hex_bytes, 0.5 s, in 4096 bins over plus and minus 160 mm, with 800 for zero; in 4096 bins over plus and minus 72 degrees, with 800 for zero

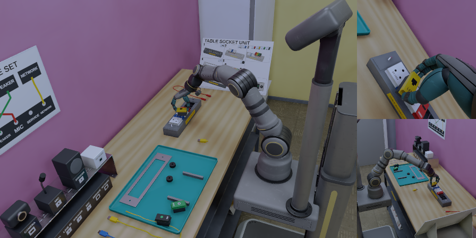R -61 794 1272, 0 100 -1, -99 0 15, 44, tips 13 11 104, 18 67 105, 3 68 106. Base. Camera 900, -5 56 83, 100 10 0

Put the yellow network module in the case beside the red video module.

3857FE868803802978A278028137FA80180780D7FE8107FA800800800
